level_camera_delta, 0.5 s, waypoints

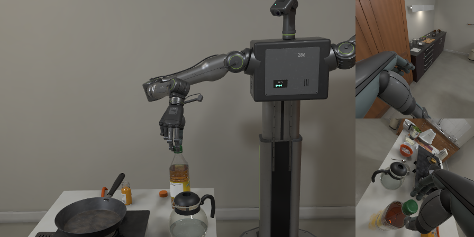R -29 522 1468, -1 100 1, -29 1 -96, 51, tips 18 21 148, 29 90 149, 7 90 149, -12 48 78, -25 47 71. L 929 121 1495, -27 84 -47, -73 15 67, 114, tips 18 13 147, 25 -124 148, 5 -124 149, -15 -125 145, -33 -123 122. Camera 1656, -1 27 96, 100 6 0

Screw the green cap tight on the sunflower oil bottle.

R500499499499425499499t500500500i500499500m500500500r500500500l500500500 L501501499
